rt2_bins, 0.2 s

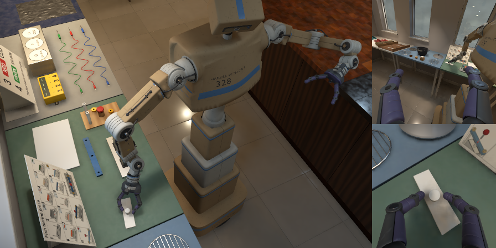R 177 -634 30, 42 -48 -77, -75 -66 0, 38, tips 0 -28 146, 0 27 146. L 348 301 449, 17 -97 -14, -96 -20 19, 126, tips 0 75 146, 0 -74 147. Base. Camera 864 -828 1528, -50 37 -78, 57 82 3

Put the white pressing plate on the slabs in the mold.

0 128 128 128 128 128 128 190 128 132 128 128 125 128 128 128 128 128 128 128 0 128 128 128 128 128 128 128 128 128
